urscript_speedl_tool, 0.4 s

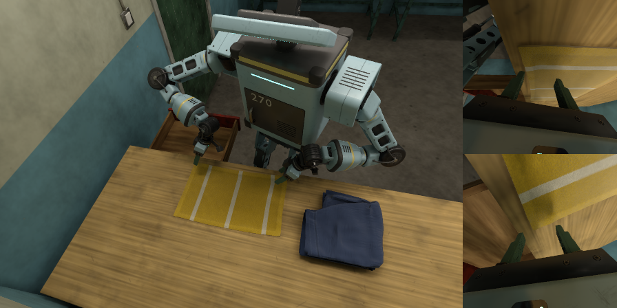R -260 1030 745, -39 91 -14, -27 -26 -93, 62. L 119 1033 622, -55 83 7, -36 -16 -92, 60. Base. Camera 1893, -8 80 59, 100 10 0

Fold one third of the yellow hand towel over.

speedl(in_tool([-0.018, 0.047, -0.075, 0.19, 0.14, 0.04]), a=5) # right
rq_move(117) # right
speedl(in_tool([-0.025, 0.085, -0.039, 0.22, 0.33, 0.03]), a=5) # left
rq_move(115) # left
set_base([0.000, 0.000, 0.000])
